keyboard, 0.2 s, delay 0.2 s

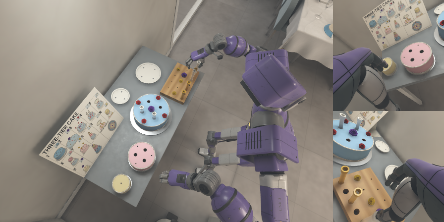R 259 958 785, -1 100 -1, -100 -1 -7, 54, tips 15 12 124, 23 81 126, 7 81 125, -10 40 66. L 117 919 103, 0 100 0, 98 0 -21, 96, tips 15 12 123, 21 -106 124, 4 -106 125, -13 -107 122. Base. Camera 1901, 8 90 43, 100 -8 0

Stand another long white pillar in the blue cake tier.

R> d1 f9 w1
